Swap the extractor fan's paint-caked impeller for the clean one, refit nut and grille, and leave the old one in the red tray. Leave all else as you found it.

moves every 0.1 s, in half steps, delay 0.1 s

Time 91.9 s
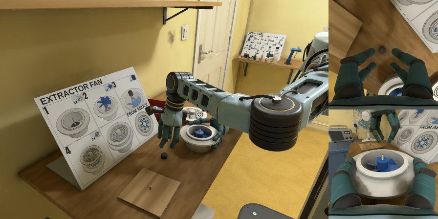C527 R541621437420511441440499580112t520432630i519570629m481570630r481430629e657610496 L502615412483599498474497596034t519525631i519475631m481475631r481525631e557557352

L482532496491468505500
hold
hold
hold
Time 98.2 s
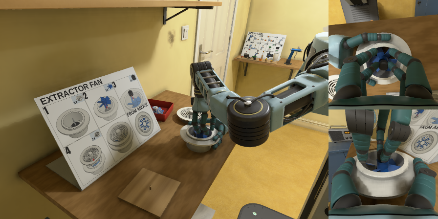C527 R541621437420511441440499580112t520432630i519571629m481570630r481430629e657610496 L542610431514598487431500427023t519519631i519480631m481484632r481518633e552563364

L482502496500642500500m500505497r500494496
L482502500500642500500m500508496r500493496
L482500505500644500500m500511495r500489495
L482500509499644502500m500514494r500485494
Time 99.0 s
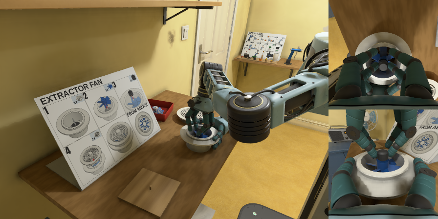C527 R541621437420511441440499580112t520432630i519571628m481570630r481430629e657610496 L535611431486598488436500577023t519519631i519480631m481483631r481517631e551560363

L500498522502644501500m500507500r500493500e511478470
L505500522502642501500m500511499r500490499e512480470
L507500521500642500500m500515497r500486497
L509500518502642501500m500518494r500484495
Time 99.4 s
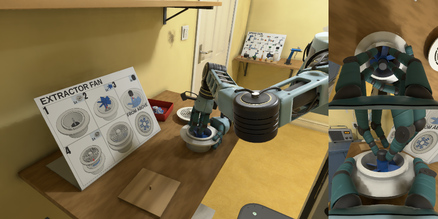C527 R541621437420511441440499580112t520432630i519571629m481570630r481430629e657610496 L534610435481598503517500599023t519519631i519480631m481482633r481516633e553557358

L510500516503642499500m500519493r500484493
L513502513503642499500
L516500512502640501500
L518500509502640501500
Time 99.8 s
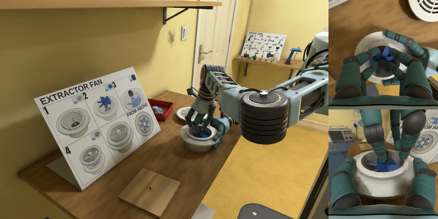C527 R541621437420511441440499580112t520432630i519571629m481570630r481430629e657610496 L536611438490598516585500552023t519519631i519480631m481482633r481516633e555555354

L520500505502640501500
L521500502501642498500
L521500499501642498500m500505497r500497498
L518500495501642498500m500507496r500495497
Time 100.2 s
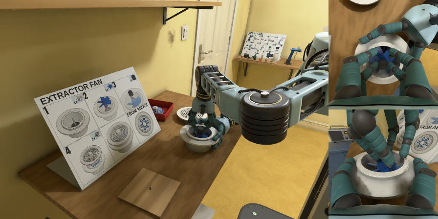C527 R541621437420511441440499580112t520432630i519571629m481570630r481430629e657610496 L539611438505598518596500471023t519519631i519480631m481483633r481516632e555554354

L517500493500634500500r500494496e486500524
L512500493500594500500m500510495r500491495e489498517
Lm500513494r500488494e493494510
L503498499498516499500m500515494r500485494
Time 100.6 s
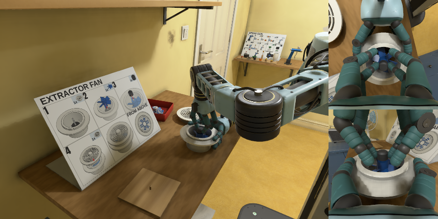C527 R541621437420511441440499580112t520432630i519571629m481570630r481430629e657610496 L542611437516598511554500416023t519519631i519480631m481484631r481517631e553555357

hold
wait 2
Lm500501500r500498500
Lm500499500r500499500
Lt500502500i500498500m500498500r500502500
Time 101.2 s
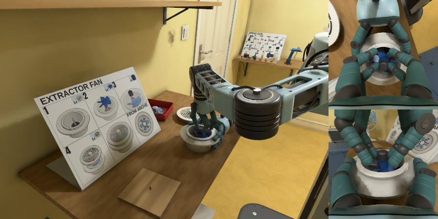C527 R541621437420511441440499580112t520432630i519571629m481570630r481430629e657610496 L542611437517598510551500414023t519519631i519480631m481484631r481518631e553554358

Lt500505500i500495500m500496499r500504499
Lt500506500i500495500m500492499r500507499
Li500496500m500493500
Lr500504500
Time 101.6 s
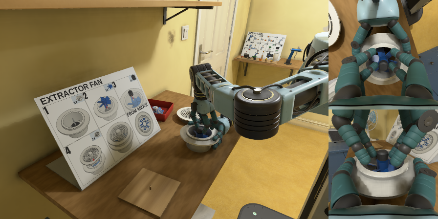C527 R541621437420511441440499580112t520432630i519571629m481570630r481430629e657610496 L542611437517598510551500414031t519523631i519477631m481479631r481522631e553554358

hold
L499500502500474500500
L495500506500426500500
L490500511500384500500
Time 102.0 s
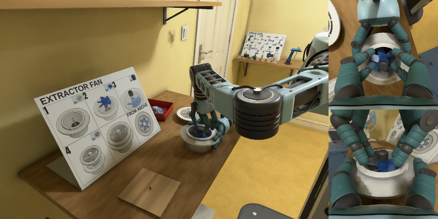C527 R541621437420511441440499580112t520432630i519571629m481570630r481430629e657610496 L542611437516598510554500416035t519525631i519475631m481475631r481525631e553554358

L486500511500362500500
L483498507500354500500
L483500503500352500500
L481500497500352500500
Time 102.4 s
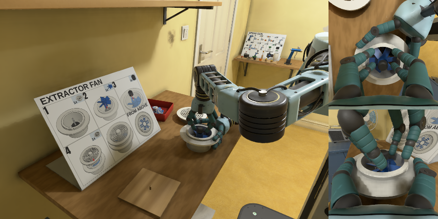C527 R541621437420511441440499580112t520432630i519571629m481570630r481430629e657610496 L539611438505598518597499476035t519526631i519475631m481475631r481525631e555554355

L482500496501352503500
L484498492499352502500
L487498489499352502500
L490498484500352500500e488506523
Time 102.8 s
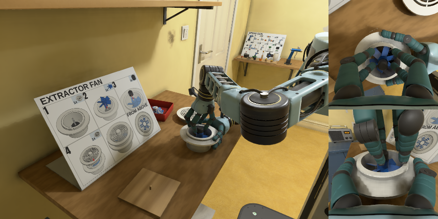C527 R541621437420511441440499580112t520432630i519571629m481570630r481430629e657610496 L536611438489598515580500560035t519526631i519475631m481475631r481525631e555555354

L495500482499352502500e487506522
L498500481499352502500
L503500481499352502500
L506500483499352502500
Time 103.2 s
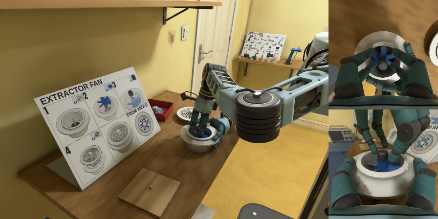C527 R541621437420511441440499580112t520432630i519571629m481570630r481430629e657610496 L534611434481598499492500600035t519526631i519475631m481475631r481525631e552557359

L511500483500352500500
L516500486498352499500
L517500488498352499500
L521500495498352499500
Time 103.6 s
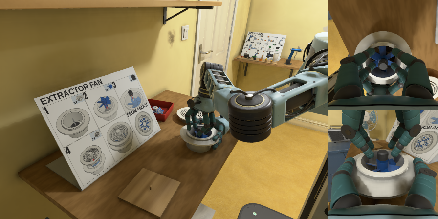C527 R541621437420511441440499580112t520432630i519571629m481570630r481430629e657610496 L535611431488598487424499565035t519526631i519475631m481475631r481525631e551560363

L521500499497352501500
L521500502498354499500
L520500505498354499500e502506501
L518500509500352500500
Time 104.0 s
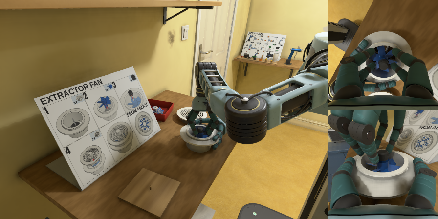C527 R541621437420511441440499580112t520432630i519571629m481570630r481430629e657610496 L539611430503598481402500482035t519526631i519475631m481475631r481525631e551563365

L515498514500352500500
L512498512500378500500
L507500508499426497500
hold
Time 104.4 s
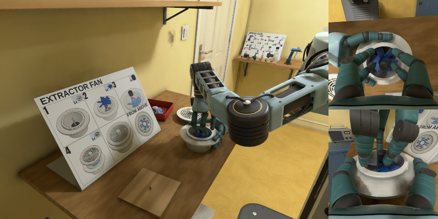C527 R541621437420511441440499580112t520432630i519571629m481570630r481430629e657610496 L542611432516598490448500414035t519526631i519475631m481475631r481525631e552563364

L502500501500492500500
hold
hold
Lt500494500i500506500m500509500r500491500
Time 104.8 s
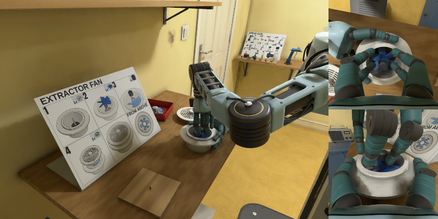C527 R541621437420511441440499580112t520432630i519571629m481570630r481430629e657610496 L542611432517598492461500408035t519526631i519475631m481475631r481525631e552564363

Lm500517497r500484497
Lm500519494r500481494
Li500502500m500519492r500498500
Lm500519492r500486497
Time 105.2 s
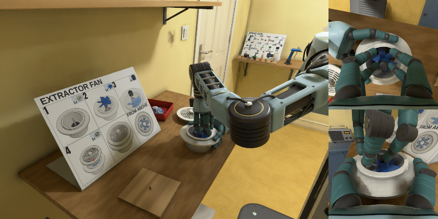C527 R541621437420511441440499580112t520432630i519571629m481570630r481430629e657610496 L542611432517598492461500408024t519520631i519480631m481484630r481518630e552564363

Lm500519492r500481492
Lm500518492
Lm500519491r500481492
hold
hold
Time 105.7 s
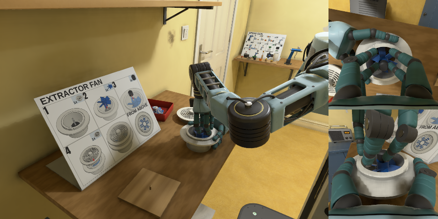C527 R541621437420511441440499580112t520432630i519571629m481570630r481430629e657610496 L542611432517598492461500408023t519520631i519480631m481485630r481518631e552564363

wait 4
L496498494500550500500
L492498489500598500500
L488498488500634500500
L486498488500644500500
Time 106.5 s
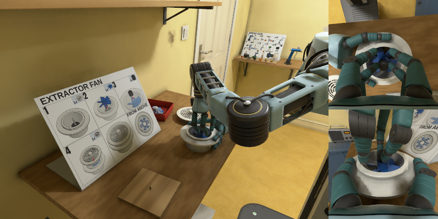C527 R541621437420511441440499580112t520432630i519571629m481570630r481430629e657610496 L542611431514598487432500427023t519520631i519480631m481485630r481518631e552564364

L481498493500648500500
L481498497500648500500
L480498504500648500500
L481498506502648501500
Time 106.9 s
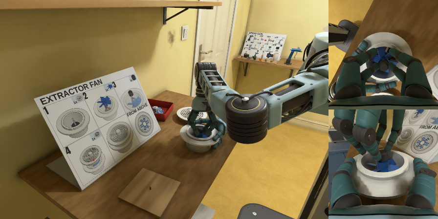C527 R541621437420511441440499580112t520432630i519571629m481570630r481430629e657610496 L538611429499598481400501506023t519520631i519480631m481485630r481518631e551562365

L483498512502648501500
L488498516501648503500
L490498520501648503500
L494498521502648501500
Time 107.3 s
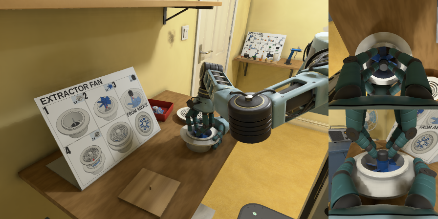C527 R541621437420511441440499580112t520432630i519571628m481570630r481430629e657610496 L535611431485598489442500582023t519520631i519480631m481485630r481518631e552560362

L500498522500648500500
L505498522500648500500e512480472
L509498522503648499500e512478470
L514498521503648499500
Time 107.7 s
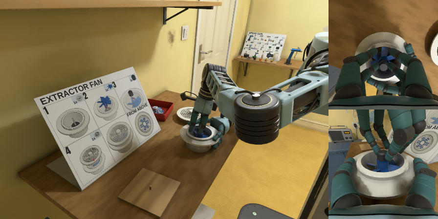C527 R541621437420511441440499580112t520432630i519571629m481570630r481430629e657610496 L534611435481598504527501596023t519520631i519480631m481484630r481517630e553557358

L518498518503648499500
L520498514501648498500
L522498509501648498500
L524498505501648498500
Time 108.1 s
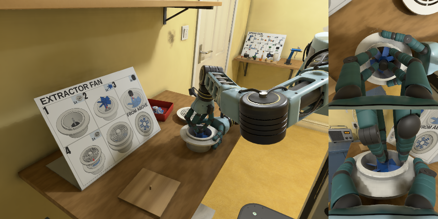C527 R541621437420511441440499580112t520432630i519571629m481570630r481430629e657610496 L536611438492598517592501539023t519520631i519480631m481484630r481517630e555555354

L525498499501648498500
L522498495501648498500
L521498490501648498500
L519498489501638498500e487500522
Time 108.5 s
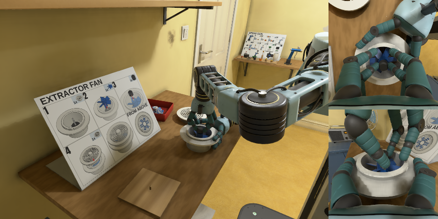C527 R541621437420511441440499580112t520432630i519571629m481570630r481430629e657610496 L540611438509598517588500453023t519520631i519480631m481484630r481517630e555555355

L513498491501598498500
hold
hold
hold
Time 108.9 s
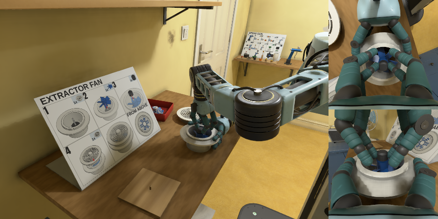C527 R541621437420511441440499580112t520432630i519571629m481570630r481430629e657610496 L542611436517598510552500414023t519520631i519480631m481484630r481517630e553555357

hold
L503498499499500502500m500515494r500487495
L502498501499492502500m500505498r500495498
L497498505500450500500t500501500i500499500m500499500r500501500
L493498510500402500500t500504500i500496500m500497500r500503500
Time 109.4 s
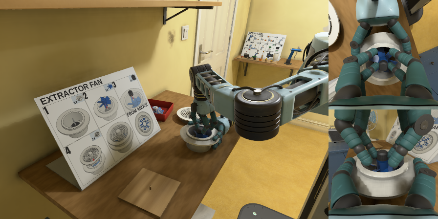C527 R541621437420511441440499580112t520432630i519571629m481570630r481430629e657610496 L542611436516598510552500414023t519520631i519480631m481483630r481517630e553555357

L488498510500368500500t500506500i500494500m500496500r500505500
L485498508500356500500m500493500r500507500
L482498505500354500500m500493500
L481500502500352500500m500496500
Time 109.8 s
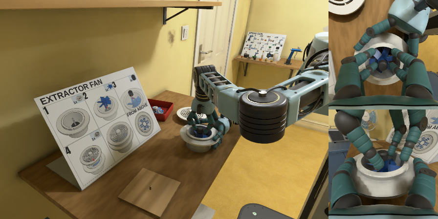C527 R541621437420511441440499580112t520432630i519571629m481570630r481430629e657610496 L540611438507598518594500465033t519525631i519476631m481478630r481522631e555555354

L481500497500352500500
L483500494500352500500e496498503
L487498491500352500500
L488498488499352502500
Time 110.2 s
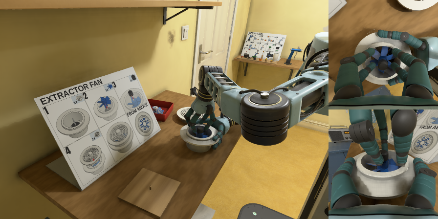C527 R541621437420511441440499580112t520432630i519571629m481570630r481430629e657610496 L536611438491598516586500551035t519526631i519474631m481474630r481526631e555555354

L493500483499352502500m500500501
L496500480499352502500
L501500480499352502500
L504498482499352502500
